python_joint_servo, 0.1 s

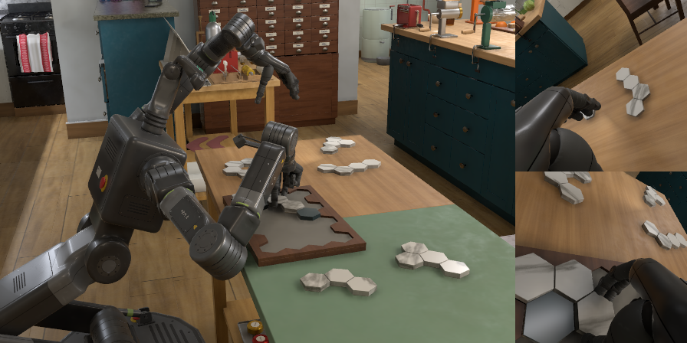R joints 32 81 32 124 119 -93 -10, 391 -322 34, -8 5 -100, 60 80 -1, 46, tips 15 17 125, 24 78 125, 6 78 125, -10 43 56, -22 42 50. L joints 158 -1 -75 73 91 -106 75, 495 -94 239, 0 0 -100, -100 0 0, 96, tips 15 12 123, 21 -106 124, 4 -106 125, -13 -107 122, -28 -104 102. Torso joints 45. Base. Camera -195 -1654 640, 35 87 -34, 92 -38 -3
right.servo_j([0.553, 1.410, 0.558, 2.159, 2.073, -1.615, -0.167])
right.gripper.move(0.046)
right.move_thumb(0.015, 0.017, 0.125)
right.move_index(0.024, 0.078, 0.125)
right.move_middle(0.006, 0.078, 0.125)
right.move_ring(-0.010, 0.043, 0.056)
right.move_little(-0.022, 0.042, 0.050)
left.servo_j([2.756, -0.018, -1.301, 1.269, 1.595, -1.858, 1.306])
left.gripper.move(0.096)
left.move_thumb(0.015, 0.012, 0.123)
left.move_index(0.021, -0.106, 0.124)
left.move_middle(0.004, -0.106, 0.125)
left.move_ring(-0.013, -0.107, 0.122)
left.move_little(-0.028, -0.104, 0.102)
torso.move(0.045)
base.move(0.000, 0.000, 0.000)

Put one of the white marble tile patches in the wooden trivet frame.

right.servo_j([0.549, 1.400, 0.560, 2.161, 2.067, -1.619, -0.168])
right.gripper.move(0.032)
right.move_thumb(0.017, 0.049, 0.116)
right.move_index(0.022, 0.062, 0.122)
right.move_middle(0.005, 0.062, 0.121)
